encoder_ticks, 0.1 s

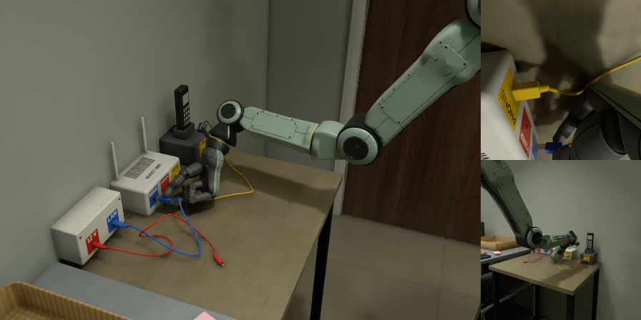R joints 6 26 66 47 -84 129, 720 129 828, 56 81 -16, -41 10 -91, 0, tips 13 45 148, 22 69 151, 8 54 75, -13 51 67. Torso joints 650. Base. Camera 133 1035 1608, 34 -78 -53, -92 -40 0
2118,2338,2798,2581,1094,3519,0,13,45,148,22,69,151,8,54,75,-13,51,67,650,0,0,2048

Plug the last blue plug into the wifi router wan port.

2117,2345,2787,2580,1097,3518,0,18,57,144,23,57,147,8,54,76,-13,51,68,650,0,0,2048
